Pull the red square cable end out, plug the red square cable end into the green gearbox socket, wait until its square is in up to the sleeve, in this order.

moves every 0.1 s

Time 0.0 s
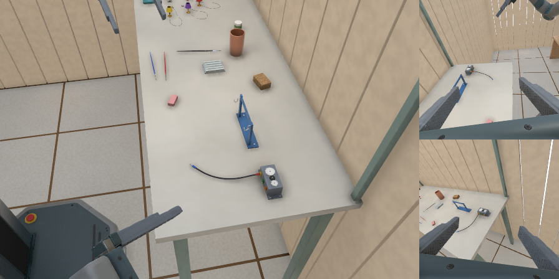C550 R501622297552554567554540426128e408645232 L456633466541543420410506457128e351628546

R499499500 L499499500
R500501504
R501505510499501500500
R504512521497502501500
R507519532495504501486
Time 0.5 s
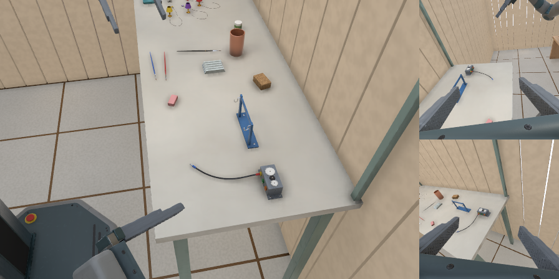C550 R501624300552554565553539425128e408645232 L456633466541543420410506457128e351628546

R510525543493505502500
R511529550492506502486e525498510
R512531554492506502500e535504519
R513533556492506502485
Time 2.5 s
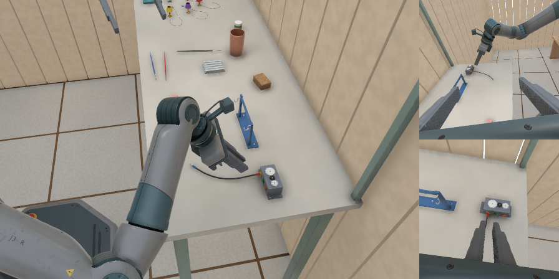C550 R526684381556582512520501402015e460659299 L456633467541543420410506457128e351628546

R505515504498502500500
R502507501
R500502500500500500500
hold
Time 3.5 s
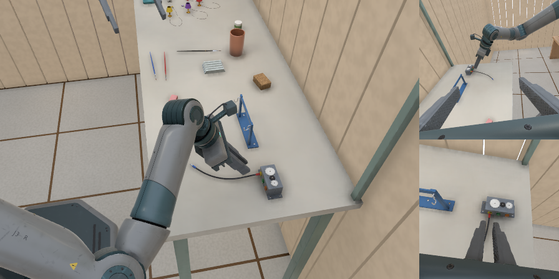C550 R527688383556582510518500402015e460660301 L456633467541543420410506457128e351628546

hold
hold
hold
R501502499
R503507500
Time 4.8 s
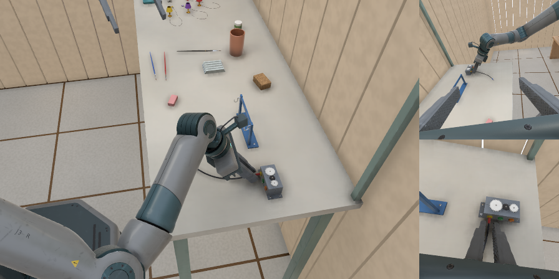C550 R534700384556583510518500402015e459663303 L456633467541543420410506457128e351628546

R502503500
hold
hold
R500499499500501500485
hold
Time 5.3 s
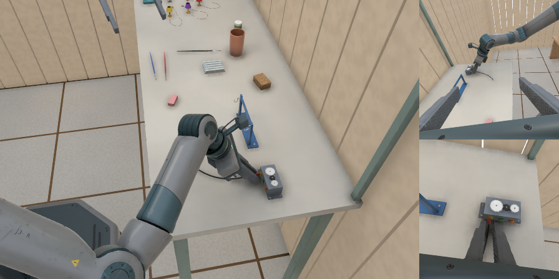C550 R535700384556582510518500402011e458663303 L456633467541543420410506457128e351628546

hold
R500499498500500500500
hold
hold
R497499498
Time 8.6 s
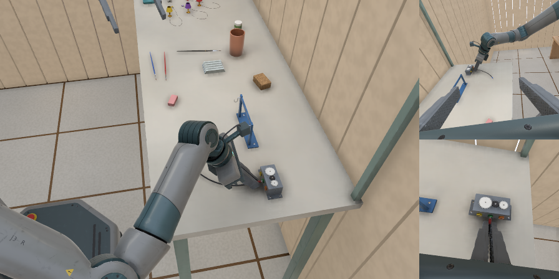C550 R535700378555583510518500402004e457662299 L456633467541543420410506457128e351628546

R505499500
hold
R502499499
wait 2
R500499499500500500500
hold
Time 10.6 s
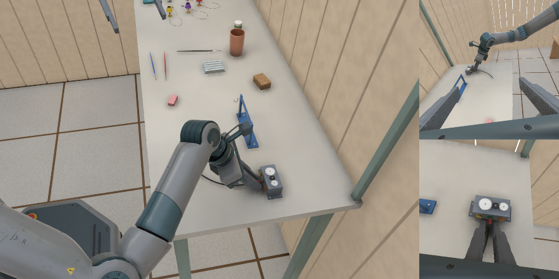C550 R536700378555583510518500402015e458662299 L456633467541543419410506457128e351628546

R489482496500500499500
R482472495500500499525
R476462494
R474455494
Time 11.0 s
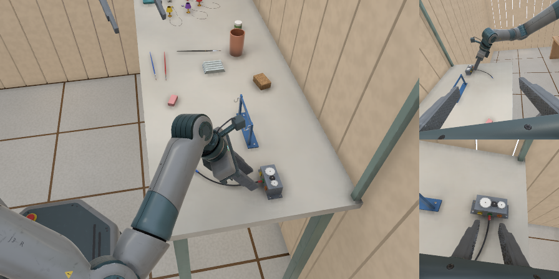C550 R531693377556582510518500402040e458660297 L456633467541543419410506457128e351628546

R475453495e511478492
R478455495e514471491
R483463496e514471491
R487472497e512475495
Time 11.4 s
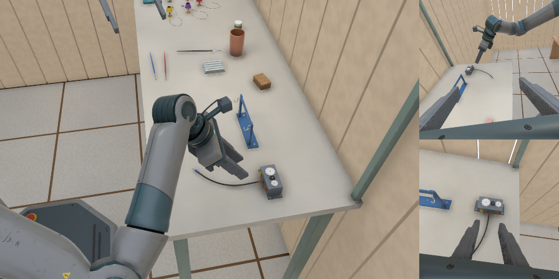C550 R524678376556582510518500402040e462653293 L456633467541543419410506457128e351628546

R492483498e507485496
Re504491498
hold
hold
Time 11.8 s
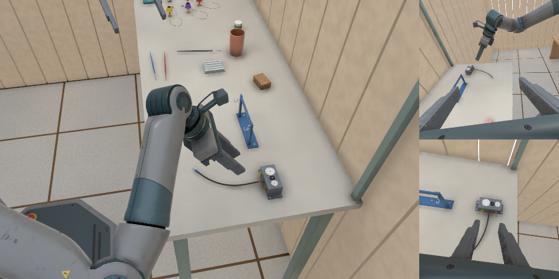C550 R522674376556583510518500402040e464648292 L456633467541543419410506457128e351628546

hold
R499499499
hold
hold
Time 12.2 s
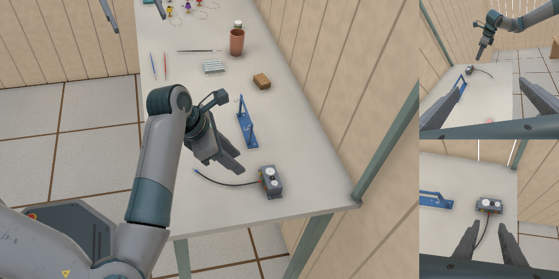C550 R522674376555583510518499402040e464648292 L456633467541543419410506457128e351628546

hold
hold
hold
hold
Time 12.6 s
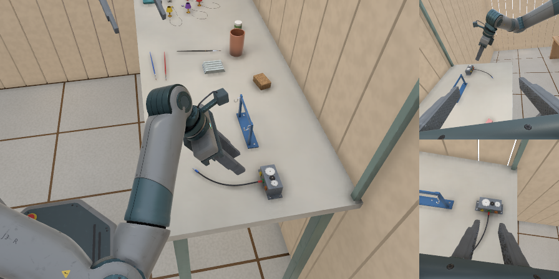C550 R522674376555583510518499402040e464648292 L456633467541543419410506457128e351628546

hold
hold
hold
hold
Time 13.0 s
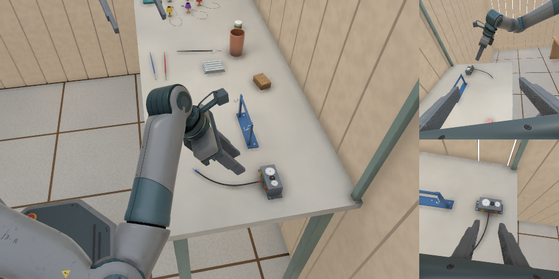C550 R522674376555583510518499402040e464648292 L456633467541543420410506457128e351628546

hold
hold
hold
hold
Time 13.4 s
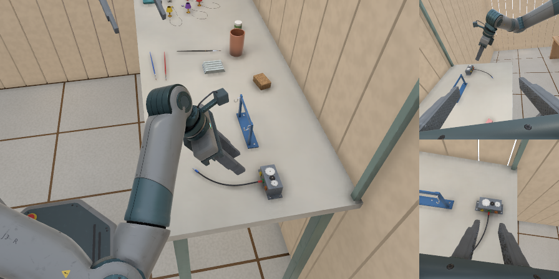C550 R522674376555583510518499402040e464648292 L456633467541543420410506457128e351628546

done
